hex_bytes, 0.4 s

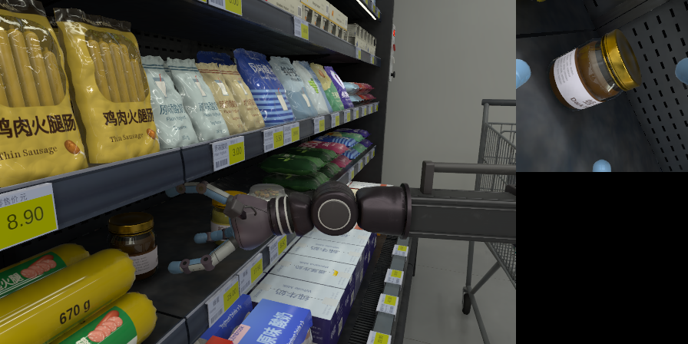R -119 235 620, -96 23 17, 4 -49 87, 121, tips 0 -68 146, 60 35 147, -59 34 147. Camera 319, 0 21 98, 100 -1 0

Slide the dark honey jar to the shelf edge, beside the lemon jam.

82D8158D980080080026F800800800800800800800800800
